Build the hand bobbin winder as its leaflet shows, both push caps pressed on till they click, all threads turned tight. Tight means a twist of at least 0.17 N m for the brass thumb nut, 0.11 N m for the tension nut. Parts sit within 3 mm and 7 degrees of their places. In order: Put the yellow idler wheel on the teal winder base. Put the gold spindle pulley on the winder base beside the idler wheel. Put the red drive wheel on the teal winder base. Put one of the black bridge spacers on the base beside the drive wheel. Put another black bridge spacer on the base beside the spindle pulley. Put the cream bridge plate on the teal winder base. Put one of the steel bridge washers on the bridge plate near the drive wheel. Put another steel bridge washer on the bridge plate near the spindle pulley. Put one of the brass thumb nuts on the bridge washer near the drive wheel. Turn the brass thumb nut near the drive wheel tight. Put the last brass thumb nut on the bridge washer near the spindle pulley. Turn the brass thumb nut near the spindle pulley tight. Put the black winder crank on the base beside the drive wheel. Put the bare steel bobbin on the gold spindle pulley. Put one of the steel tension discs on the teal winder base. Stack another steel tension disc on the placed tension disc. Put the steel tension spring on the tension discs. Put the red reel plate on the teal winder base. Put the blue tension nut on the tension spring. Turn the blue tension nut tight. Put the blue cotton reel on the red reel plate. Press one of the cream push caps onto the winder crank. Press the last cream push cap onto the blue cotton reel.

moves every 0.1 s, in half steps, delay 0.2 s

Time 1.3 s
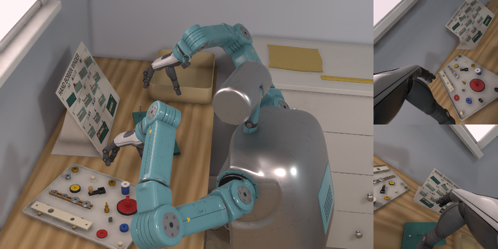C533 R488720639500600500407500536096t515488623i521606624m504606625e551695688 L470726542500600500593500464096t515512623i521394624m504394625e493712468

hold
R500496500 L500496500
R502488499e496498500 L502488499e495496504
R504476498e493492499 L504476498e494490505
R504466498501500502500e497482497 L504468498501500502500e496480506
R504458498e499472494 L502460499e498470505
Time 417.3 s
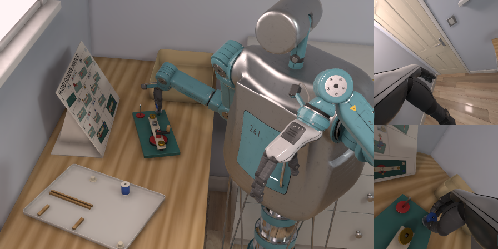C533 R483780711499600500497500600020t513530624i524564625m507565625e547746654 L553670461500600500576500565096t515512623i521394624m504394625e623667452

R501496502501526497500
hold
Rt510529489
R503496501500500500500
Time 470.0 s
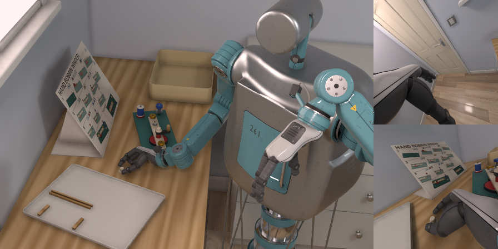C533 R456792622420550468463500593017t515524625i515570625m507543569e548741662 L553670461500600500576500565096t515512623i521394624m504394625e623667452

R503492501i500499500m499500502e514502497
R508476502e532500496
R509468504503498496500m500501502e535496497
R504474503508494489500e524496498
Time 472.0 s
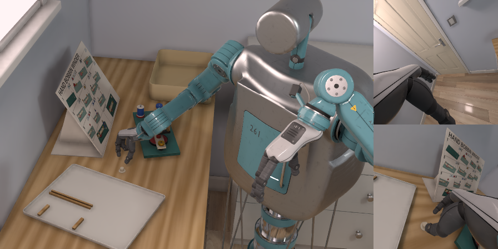C533 R456780622483598489433496574018t515524625i515570625m506544574e525733669 L553670461500600500576500565096t515512623i521394624m504394625e623667452

R494492497513490479500
R496496500508494489500
hold
R500500500500500500500
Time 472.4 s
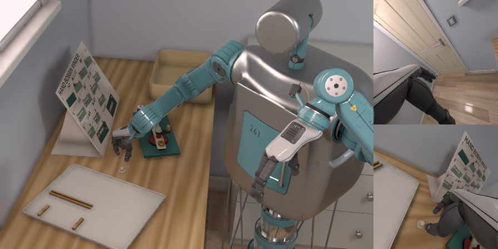C533 R455778622499600500427500568018t515524625i515570625m506544574e513730667 L553670461500600500576500565096t515512623i521394624m504394625e623667452

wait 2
Rt500496500i500505501m500500504
Rt500486502i502514502m499505523
Rt500473501i505527501m498528544
Rt500469498i505529498m499551545
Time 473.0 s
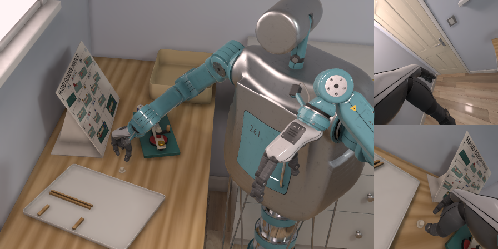C533 R455778622500600500427500568021t515522625i515572626m506543576e513730667 L553670461500600500576500565096t515512623i521394624m504394625e623667452

Rt500477497i506519498m500557528
Ri505511497m502534509
Rm502519501
Rm501507499
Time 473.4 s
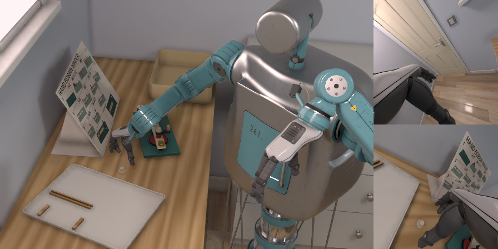C533 R455778622500600500427500568086t515493624i520601626m505587625e513730667 L553670461500600500576500565096t515512623i521394624m504394625e623667452

Rt500499500
hold
Rm500501500
Rt500502501i500498501m500498500
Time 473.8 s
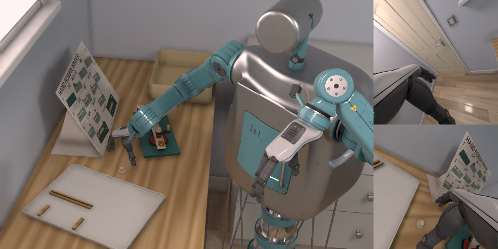C533 R455778622500600500427500568096t515488623i524606624m506606625e513730667 L553670461500600500576500565096t515512623i521394624m504394625e623667452

hold
R500498500t500504501i500496501m500497500
R501498502t500504501i500495501m500497500
Rt500507502i500494501m500495501
Rt500501500i500499500m500498500
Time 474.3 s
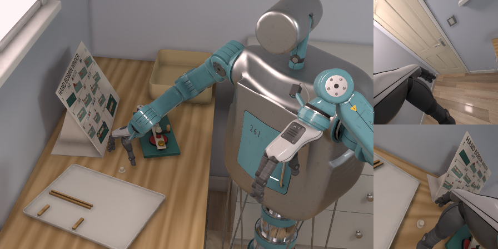C533 R455778622500600500427500568096t515491624i524602625m506604625e513730667 L553670461500600500576500565096t515512623i521394624m504394625e623667452

Rt500502500i500499500m500497500
Rt500501500m500499500
R500498500t500506501i500497500m500496500
Rt500501500i500501500m500499500
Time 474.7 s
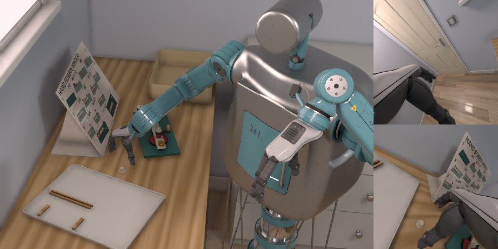C533 R455778622500600500427500568090t515495625i524599626m506600625e513730667 L553670461500600500576500565096t515512623i521394624m504394625e623667452

Rt500504500i500498500m500497500
Rt500499499
Ri500499500
R501500502t500504500i500497500m500496500
Rt500501500i500501500m500499500
